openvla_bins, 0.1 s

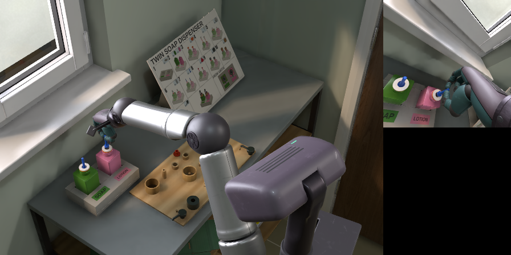R -268 34 1737, -2 67 74, -64 -58 50, 0, tips 17 35 106, 20 53 108, 6 44 63, -10 42 56, -22 42 51. Base. Camera 1354, -1 -74 -67

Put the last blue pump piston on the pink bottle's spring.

129 129 129 128 128 128 0 128 128 128 128 128 128 128 128 128 128 128 128 128 128 128 128 128 128
